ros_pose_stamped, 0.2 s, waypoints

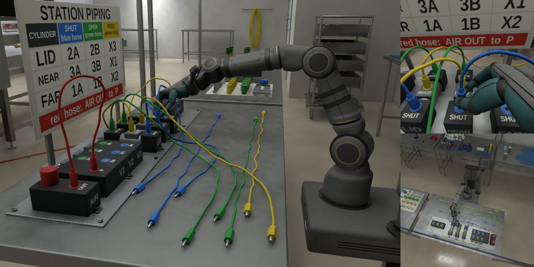R 624 29 83, 22 70 -68, 95 -30 0, 3, tips 15 29 104, 13 50 105, 6 38 53. Base. Camera 293 1011 357, 19 -93 -31, -98 -20 0
pose: {position: {x: 0.6238, y: 0.0292, z: 0.0833}, orientation: {x: -0.738, y: -0.543, z: -0.324, w: 0.235}}
gripper: {position: 0.0026}
thumb: {thumb_x: 0.0147, thumb_y: 0.0287, thumb_z: 0.1043}
index: {index_x: 0.0134, index_y: 0.0499, index_z: 0.1054}
middle: {middle_x: 0.0057, middle_y: 0.0379, middle_z: 0.0527}
base: {forward: 0.0000, left: 0.0000, turn_left: 0.000}

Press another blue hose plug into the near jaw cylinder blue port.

pose: {position: {x: 0.6236, y: 0.0299, z: 0.0802}, orientation: {x: -0.739, y: -0.543, z: -0.322, w: 0.236}}
gripper: {position: 0.0000}
thumb: {thumb_x: 0.0137, thumb_y: 0.0477, thumb_z: 0.0973}
index: {index_x: 0.0164, index_y: 0.0319, index_z: 0.0984}
middle: {middle_x: 0.0057, middle_y: 0.0379, middle_z: 0.0526}
base: {forward: 0.0000, left: 0.0002, turn_left: 0.000}
